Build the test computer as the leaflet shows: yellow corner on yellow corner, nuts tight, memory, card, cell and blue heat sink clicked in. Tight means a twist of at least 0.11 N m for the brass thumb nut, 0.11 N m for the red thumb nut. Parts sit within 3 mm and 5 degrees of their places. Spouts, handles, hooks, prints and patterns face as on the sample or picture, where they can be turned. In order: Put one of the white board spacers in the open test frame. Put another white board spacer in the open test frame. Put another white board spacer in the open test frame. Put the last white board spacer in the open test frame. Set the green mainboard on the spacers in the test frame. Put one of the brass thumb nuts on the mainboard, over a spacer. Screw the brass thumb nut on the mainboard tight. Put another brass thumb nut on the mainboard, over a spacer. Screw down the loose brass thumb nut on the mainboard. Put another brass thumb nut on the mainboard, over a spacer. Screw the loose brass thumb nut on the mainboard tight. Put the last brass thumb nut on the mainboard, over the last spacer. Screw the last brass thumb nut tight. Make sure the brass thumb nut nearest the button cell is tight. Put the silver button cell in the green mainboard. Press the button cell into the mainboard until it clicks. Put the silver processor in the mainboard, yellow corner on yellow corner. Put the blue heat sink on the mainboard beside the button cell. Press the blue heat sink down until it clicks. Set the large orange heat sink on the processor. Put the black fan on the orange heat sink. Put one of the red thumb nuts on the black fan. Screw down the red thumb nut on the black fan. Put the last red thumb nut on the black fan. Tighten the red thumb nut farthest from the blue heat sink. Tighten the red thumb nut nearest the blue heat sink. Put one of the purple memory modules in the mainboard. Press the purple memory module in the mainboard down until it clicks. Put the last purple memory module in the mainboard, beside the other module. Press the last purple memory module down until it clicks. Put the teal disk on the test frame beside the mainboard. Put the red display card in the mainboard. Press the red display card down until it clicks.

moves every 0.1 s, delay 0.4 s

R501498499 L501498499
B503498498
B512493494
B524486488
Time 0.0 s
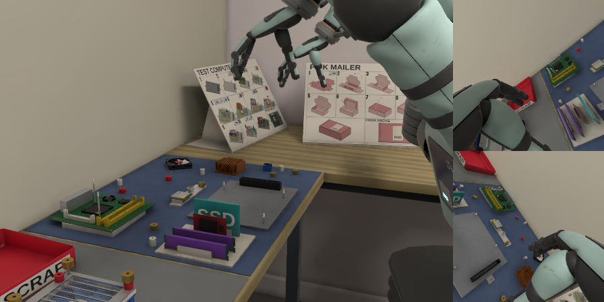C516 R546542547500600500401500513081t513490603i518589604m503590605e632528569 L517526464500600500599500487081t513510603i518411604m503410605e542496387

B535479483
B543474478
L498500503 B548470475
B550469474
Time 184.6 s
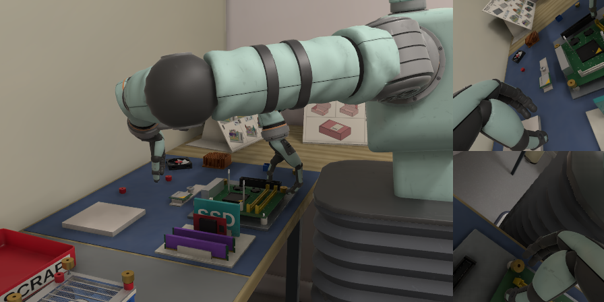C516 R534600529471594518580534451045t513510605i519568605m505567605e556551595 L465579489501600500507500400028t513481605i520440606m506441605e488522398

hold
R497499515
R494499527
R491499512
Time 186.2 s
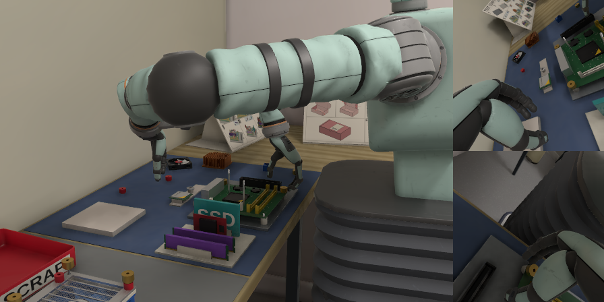C516 R532600535472594518580534450047t513510605i519568605m508573605e559548599 L465579490500600500507500400028t513481605i520440606m506441605e488522398

R521499502i496492501m499496500e514503508
R517498518i498496500m501500500
R503498526i500499500m500501500
R493499511m500501500
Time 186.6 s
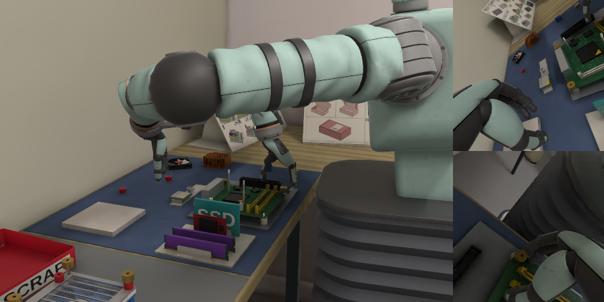C516 R529600528472594519580534451047t513510605i521571605m505568605e553551594 L465580489501600500507500400028t513481605i520440606m506441605e488523398

R486499490
R483499478i500501500
R485499476m497493500
R504499487m498490499
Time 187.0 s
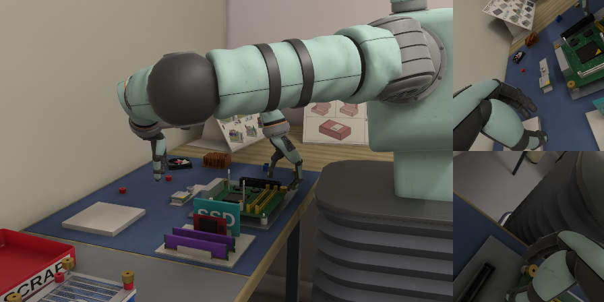C516 R532600535471594518580534450046t513510605i520567605m507570605e560549599 L465579489500600500507500400028t513481605i520440606m506441605e488522398

R522499500i497492500m500497500
R521498503
R510499502i500499500m500501500
Rm500501500
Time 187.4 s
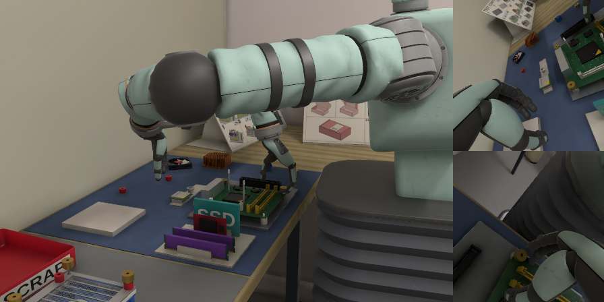C516 R529600528472594519580534451047t513510605i521571605m505568605e553550594 L465580489501600500507500400028t513481605i520440606m506441605e488522399

hold
hold
hold
R500501500495498492500t500505500i500494500m500494500e501504498
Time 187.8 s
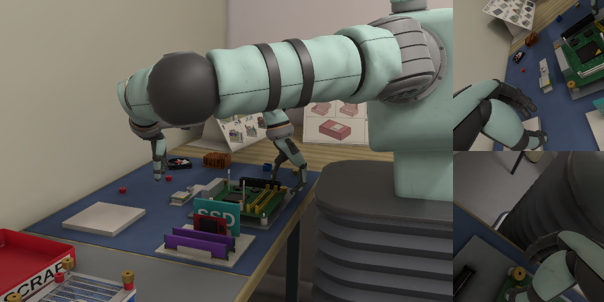C516 R535600529471594518580534450045t513510605i520568605m505568605e556550596 L465579489500600500507500400028t513481605i520440606m506441605e488522398

R499503501491495483500t500511500i500489500m500489500
R498504502489494480500t500505500i500498500m500498500
R497504501489495482500t501520495i499491498m500491497
R499502500493497490500t500502500i500497500m500497500
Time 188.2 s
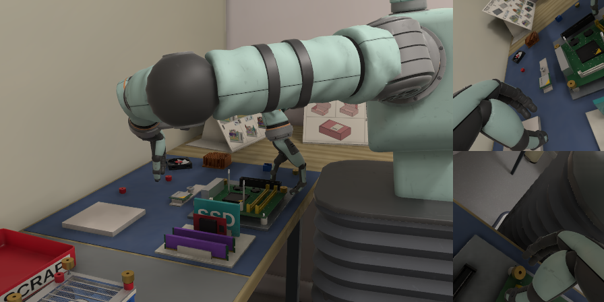C516 R534600529476596515582528450044t513511605i520567605m505567605e556551596 L465579489501600500507500400028t513481605i520440606m506441605e488522398

R501499500498499497500t500505499i500497500m500497500
Rt501517495i499490498m500491498
R501499500t504534483i498481493m499482492
Rt499496501i500500501m500500501
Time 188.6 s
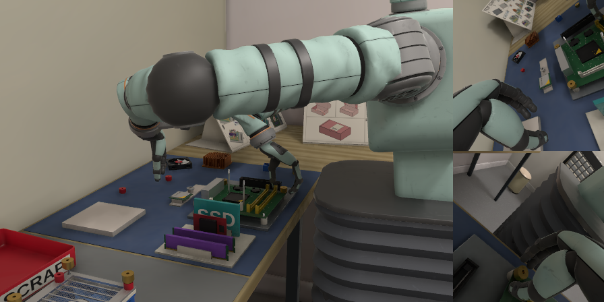C516 R534603529500600500589500454020t514525603i520558604m505558604e555552594 L465579489501600500507500400028t513481605i520440606m506441605e488522398

Rt500495502m500505503
Rt501502500i500500501m501502501
Rt502514496i499493498m500494498
Rt502521492i499489496m500489496
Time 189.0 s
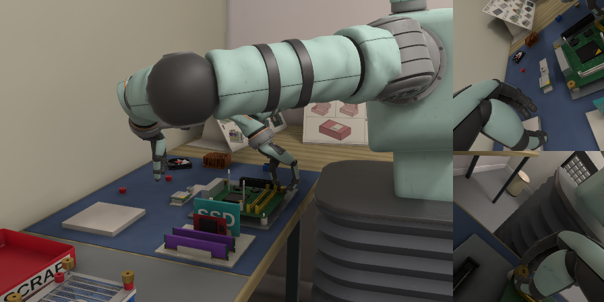C516 R534603529501600500589500455010t512529603i520552604m504551603e555551594 L465579489501600500507500400028t513481605i520440606m506441605e488522398

Rt502519493
Rt503518493i499492497
hold
Rt503518493
